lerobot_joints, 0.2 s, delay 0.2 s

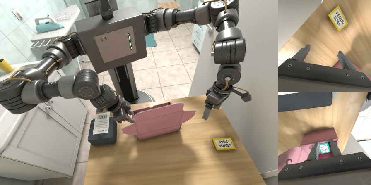R joints 99 27 -94 111 -65 6 96, 500 -74 89, 6 37 -93, -99 17 0, 36. L joints 111 32 -119 82 -63 18 -21, 638 279 91, 15 -13 -98, 27 -95 17, 92. Torso joints 600. Base. Camera 835 -93 645, -63 15 -76, 36 92 -12
{"right_j1.pos": 99.0, "right_j2.pos": 27.3, "right_j3.pos": -93.6, "right_j4.pos": 110.9, "right_j5.pos": -65.5, "right_j6.pos": 6.0, "right_j7.pos": 95.7, "right_grip.pos": 32, "left_j1.pos": 111.1, "left_j2.pos": 31.6, "left_j3.pos": -119.4, "left_j4.pos": 82.0, "left_j5.pos": -62.5, "left_j6.pos": 18.2, "left_j7.pos": -21.2, "left_grip.pos": 84, "t1.pos": 600.4, "forward.pos": 0.0, "left.pos": 0.0, "turn_left.pos": 0.0}

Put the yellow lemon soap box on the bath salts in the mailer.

{"right_j1.pos": 97.1, "right_j2.pos": 27.1, "right_j3.pos": -94.4, "right_j4.pos": 109.6, "right_j5.pos": -64.8, "right_j6.pos": 4.5, "right_j7.pos": 94.0, "right_grip.pos": 32, "left_j1.pos": 105.9, "left_j2.pos": 22.1, "left_j3.pos": -126.4, "left_j4.pos": 62.9, "left_j5.pos": -49.8, "left_j6.pos": 19.1, "left_j7.pos": -53.3, "left_grip.pos": 96, "t1.pos": 600.2, "forward.pos": 0.0, "left.pos": 0.0, "turn_left.pos": 0.0}
